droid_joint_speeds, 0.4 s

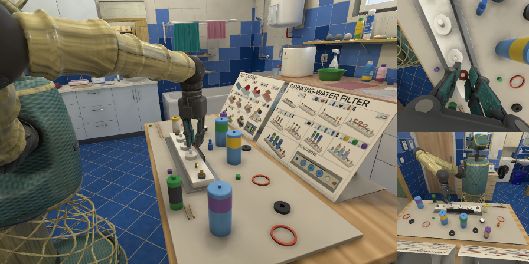R joints 143 50 45 114 -61 -77 -7, 648 -268 130, 1 1 -100, 82 -57 0, 20. Torso joints 474. Base. Camera 495 -935 431, 23 90 -37, 96 -26 -5

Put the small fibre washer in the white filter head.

[-0.04, 0.08, -0.11, 0.04, -0.11, 0.09, -0.04, 0.84, 0.001, 0.000, 0.000, 0.000]
